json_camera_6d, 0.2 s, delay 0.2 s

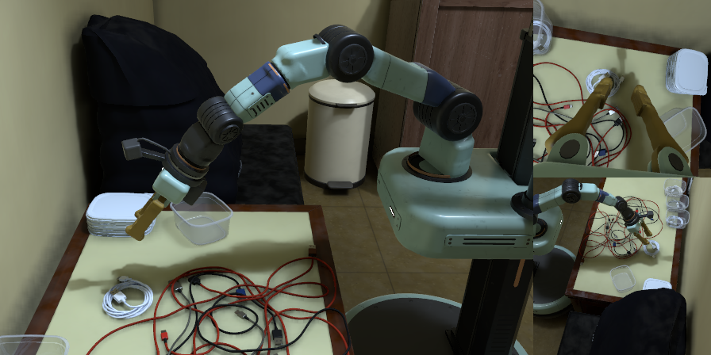R -200 71 930, -59 69 42, 10 -45 88, 32. Camera 627, 3 -89 -46
{"arm": {"position": [-0.200, 0.071, 0.930], "rotation": [-0.798, -0.568, -0.200, 0.102, -0.455, 0.885], "gripper": 0.032}}

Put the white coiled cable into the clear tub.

{"arm": {"position": [-0.201, 0.107, 0.948], "rotation": [-0.798, -0.569, -0.200, 0.102, -0.454, 0.885], "gripper": 0.032}}
